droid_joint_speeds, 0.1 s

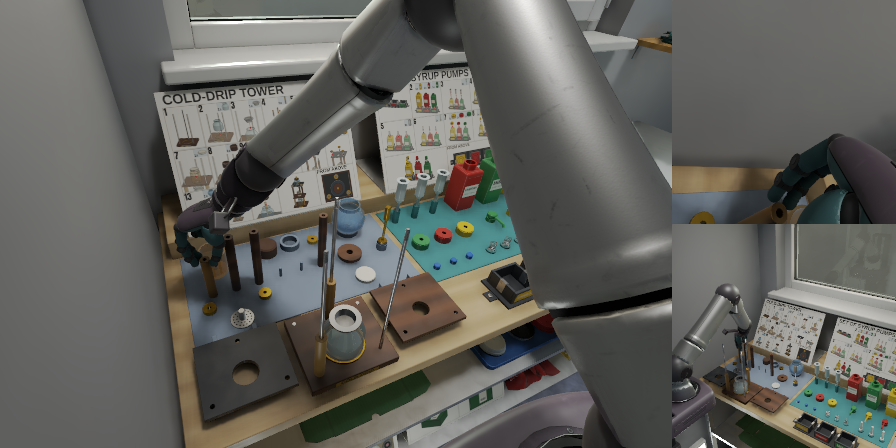R joints 1 55 21 85 39 18 -84, 614 225 906, 1 3 -100, 56 83 3, 17, tips 15 30 125, 24 62 126, 6 64 125, -10 40 66, -22 39 60. Torso joints 748. Base. Camera 93 226 1383, 69 -36 -63, -41 -91 6

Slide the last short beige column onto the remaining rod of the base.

[0.00, 0.00, 0.00, 0.00, 0.00, 0.00, 0.00, 0.92, 0.000, 0.016, -0.010, 0.000, -0.025, -0.010, 0.000, -0.019, 0.000, 0.000, 0.000, 0.000, 0.000, 0.000, 0.000, 0.000, 0.000, 0.000, 0.00]
